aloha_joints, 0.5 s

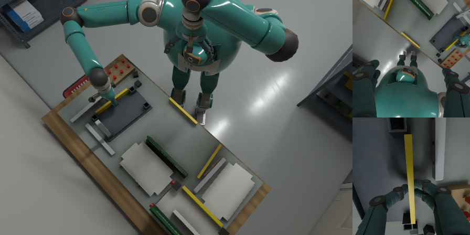R joints 44 89 -33 119 -90 90 -9, 368 -378 48, -3 -3 -100, -63 -78 4, 6, tips 0 -12 145, 12 11 146, -12 11 147. L joints 135 33 -55 82 -55 115 4, 302 -40 419, 1 0 -100, 0 -100 0, 126, tips 0 75 145, 12 -74 147, -12 -74 147. Torso joints 471. Base. Camera 774 -14 1092, -34 -4 -94, -16 99 1
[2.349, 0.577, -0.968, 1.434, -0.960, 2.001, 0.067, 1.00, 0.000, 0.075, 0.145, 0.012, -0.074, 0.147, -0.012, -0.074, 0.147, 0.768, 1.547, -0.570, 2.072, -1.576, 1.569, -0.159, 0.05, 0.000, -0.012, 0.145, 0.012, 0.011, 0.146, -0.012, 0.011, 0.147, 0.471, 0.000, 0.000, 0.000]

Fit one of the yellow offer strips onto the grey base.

[2.349, 0.577, -0.968, 1.434, -0.960, 2.000, 0.068, 1.00, 0.000, 0.075, 0.145, 0.012, -0.074, 0.147, -0.012, -0.074, 0.147, 0.761, 1.541, -0.576, 2.072, -1.587, 1.562, -0.159, 0.00, 0.000, -0.001, 0.140, 0.012, 0.001, 0.142, -0.012, 0.001, 0.142, 0.471, 0.000, 0.000, 0.000]
